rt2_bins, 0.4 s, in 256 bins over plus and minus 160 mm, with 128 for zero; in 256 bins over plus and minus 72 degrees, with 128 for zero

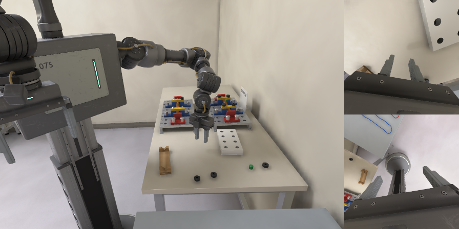R 352 -159 390, 0 -1 -100, 0 -100 1, 110. L 292 454 75, 0 -1 -100, 100 5 0, 40. Camera 801 -206 611, -66 61 -43, 70 71 -6

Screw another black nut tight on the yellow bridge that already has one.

0 128 128 128 128 128 128 0 201 74 110 129 128 160 162
